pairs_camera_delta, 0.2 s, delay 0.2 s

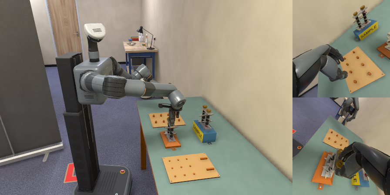R 158 145 1141, 2 92 40, 10 -40 91, 32, tips 17 22 124, 26 71 124, 6 71 124, -13 40 67. L 82 -13 1389, 0 92 40, -99 7 -15, 35, tips 17 -21 124, 26 -72 124, 6 -73 124, -13 -40 67. Base. Camera 754, 0 -91 -40

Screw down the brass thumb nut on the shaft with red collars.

R: position x=-2 y=+2 z=-1 rotation rx=-0.2 ry=-46.8 rz=-20.2 grip=-1 thumb thumb_x=+0 thumb_y=+0 thumb_z=+0 index index_x=+0 index_y=+0 index_z=+0 middle middle_x=+0 middle_y=+0 middle_z=+0 ring ring_x=+0 ring_y=+0 ring_z=+1 | L: position x=+0 y=+0 z=+0 grip=+1 thumb thumb_x=+0 thumb_y=+0 thumb_z=+0 index index_x=+0 index_y=+0 index_z=+0 middle middle_x=+0 middle_y=+0 middle_z=+0 ring ring_x=+0 ring_y=+0 ring_z=+0
